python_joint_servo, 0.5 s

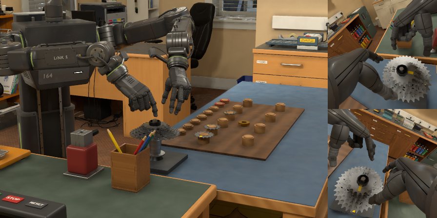R joints 91 16 -85 65 86 -56 36, 650 33 173, -15 30 -94, 93 36 -3, 48, tips 12 -2 105, 12 80 105, 5 37 62, -8 34 55, -18 32 50. L joints 109 35 -114 79 104 -44 33, 643 121 174, -11 -26 -96, -97 24 5, 81, tips 12 10 103, 20 -86 105, 5 -89 105, -8 -34 55, -18 -33 50. Torso joints 706. Base. Camera 1880 -665 557, -82 51 -26, 53 85 -1
right.servo_j([1.594, 0.279, -1.488, 1.136, 1.505, -0.970, 0.621])
right.gripper.move(0.048)
right.move_thumb(0.012, -0.002, 0.105)
right.move_index(0.012, 0.080, 0.105)
right.move_middle(0.005, 0.037, 0.062)
right.move_ring(-0.008, 0.034, 0.055)
right.move_little(-0.018, 0.032, 0.050)
left.servo_j([1.902, 0.611, -1.981, 1.381, 1.815, -0.762, 0.583])
left.gripper.move(0.081)
left.move_thumb(0.012, 0.010, 0.103)
left.move_index(0.020, -0.086, 0.105)
left.move_middle(0.005, -0.089, 0.105)
left.move_ring(-0.008, -0.034, 0.055)
left.move_little(-0.018, -0.033, 0.050)
torso.move(0.706)
base.move(0.000, 0.000, 0.000)

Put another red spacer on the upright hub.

right.servo_j([1.594, 0.278, -1.488, 1.136, 1.505, -0.970, 0.622])
right.move_little(-0.017, 0.033, 0.049)
left.servo_j([1.902, 0.613, -1.981, 1.382, 1.815, -0.762, 0.583])
left.move_index(0.020, -0.089, 0.104)
left.move_middle(0.005, -0.090, 0.105)
left.move_little(-0.017, -0.033, 0.049)
base.move(0.000, 0.004, 0.046)
